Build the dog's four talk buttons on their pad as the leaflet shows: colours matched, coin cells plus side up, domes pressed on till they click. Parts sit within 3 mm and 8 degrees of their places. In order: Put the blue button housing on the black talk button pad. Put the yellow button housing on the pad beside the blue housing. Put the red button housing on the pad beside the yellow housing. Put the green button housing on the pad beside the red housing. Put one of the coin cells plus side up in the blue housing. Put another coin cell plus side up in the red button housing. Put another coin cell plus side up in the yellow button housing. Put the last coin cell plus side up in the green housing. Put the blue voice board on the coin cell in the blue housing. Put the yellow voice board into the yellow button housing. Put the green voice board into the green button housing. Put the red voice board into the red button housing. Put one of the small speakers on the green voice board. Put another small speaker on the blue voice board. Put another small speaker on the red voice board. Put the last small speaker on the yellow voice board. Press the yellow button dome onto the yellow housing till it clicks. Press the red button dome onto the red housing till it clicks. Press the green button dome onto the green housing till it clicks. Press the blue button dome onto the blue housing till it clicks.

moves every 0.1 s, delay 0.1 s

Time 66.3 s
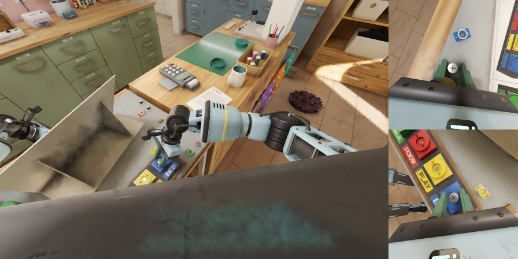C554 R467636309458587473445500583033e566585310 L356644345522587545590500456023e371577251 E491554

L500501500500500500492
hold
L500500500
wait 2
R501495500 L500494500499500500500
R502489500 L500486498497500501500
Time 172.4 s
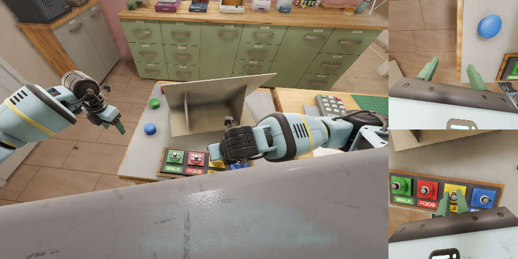C554 R525628314493594533597499523017e605576303 L421623337500600500593500463069e381571270 E491554

R500502500
hold
hold
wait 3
R500503500
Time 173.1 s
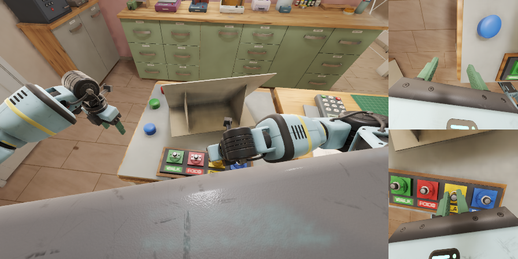C554 R525629314492594533597500523017e605577302 L421623337500600500593500463069e381571270 E491554

R500506500
R500507500
R500507500
R500507500
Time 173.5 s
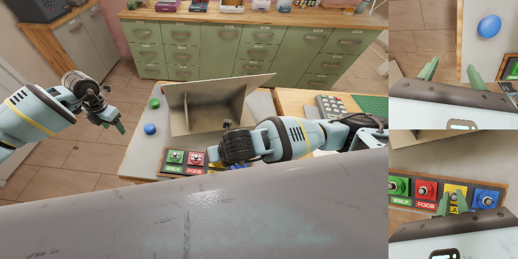C554 R525632313493594533597500523017e605578302 L421623337500600500593500463069e381571270 E491554

R500505501
R500503501
R500502500
hold
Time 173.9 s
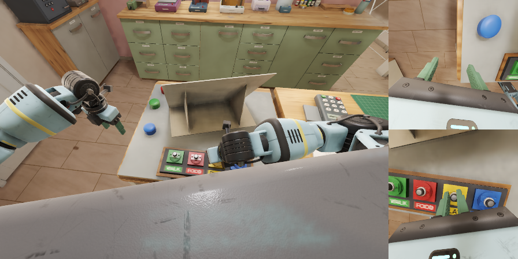C554 R525633314493594534597499523017e605579301 L421623337500600500593500463069e381571270 E491554

hold
R500501500500500500510
hold
hold
hold
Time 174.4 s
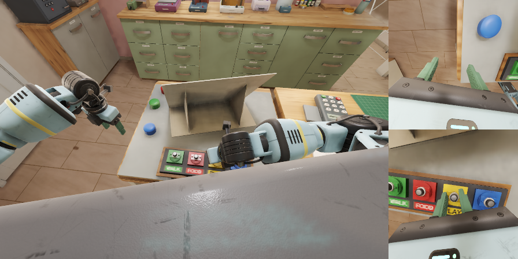C554 R525634314493594534597499523027e605579301 L421623337500600500593500463069e381571270 E491554

R500497499 L497500501
R500492499 L492500503502500499500
R500484500 L483499506504500498500
R500477501 L473499509506500498500
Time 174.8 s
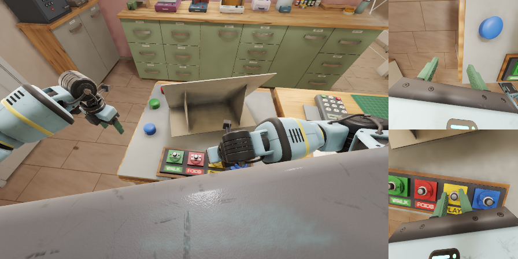C554 R525630313492594534597500523027e605577302 L417623338501600503593500463069e380571268 E491554

R500477500e499487507 L464499512509499497500
R500483500 L457499515511499496500
R500491500 L454499516511500496500
L455498516511500496500
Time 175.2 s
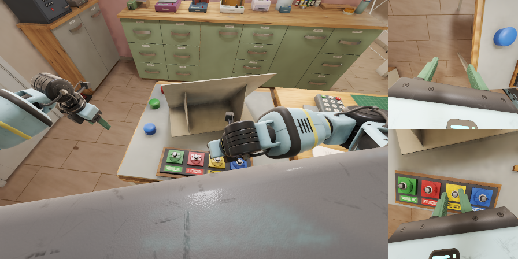C554 R525622314492594534597500523027e605573304 L399623344507598518593500464069e373569261 E491554

L460498514510500496500
R500500500 L467498511508500497500
L475499509506499498500
L484499506504499499500
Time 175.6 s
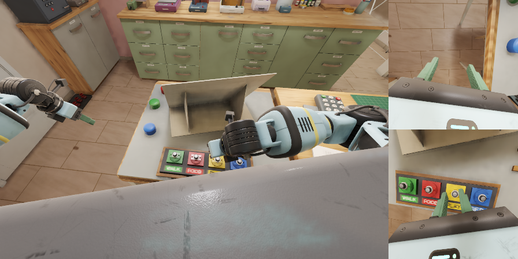C554 R525622314492594534597500523027e605573304 L384622349512595529593500464069e371569257 E491554

L491499503503500500500
L496500501
hold
hold
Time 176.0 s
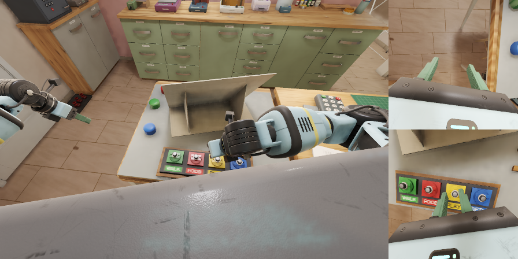C554 R525622314492594534597500523027e605573304 L382622350512594532593501464069e370569256 E491554

hold
hold
hold
L501500500
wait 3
B500500497
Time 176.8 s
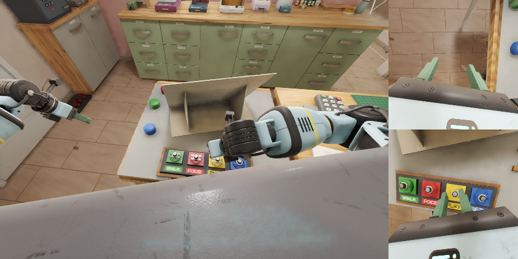C554 R525622314492594534597500523027e605573304 L382622350512594532593501464069e370569256 E491554

B501500490
B503500479
B505500467
B506500457
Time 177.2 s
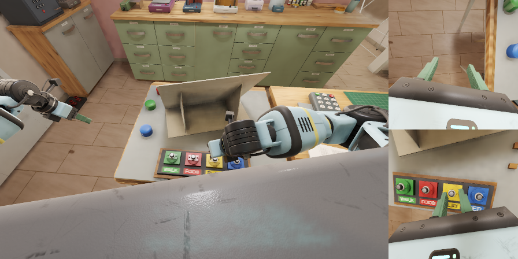C554 R525622314492594534597499523027e605573304 L382622350512594532593501464069e370569256 E491554

B507500448
B508500441
B509500434
B510500429
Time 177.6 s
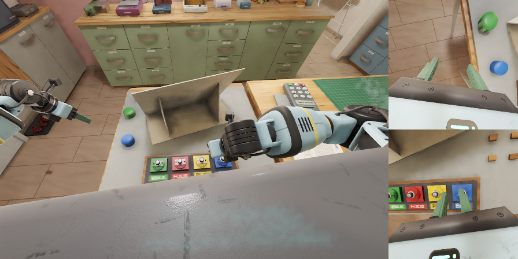C554 R525622314492594534597500523027e605573304 L382622350512594532593501464069e370569256 E491554

B510500425
B511500423
B511500423
B510500425
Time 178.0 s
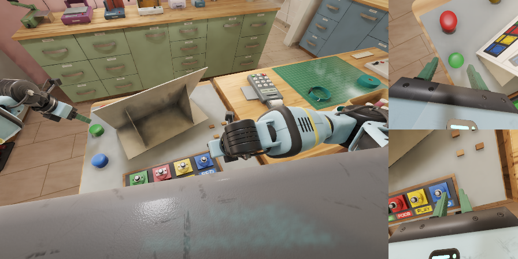C554 R525622314492594534597500523027e605573304 L382622350512594532593500464069e370569256 E491554

B510499428
B509499432
B508500438
B507500446
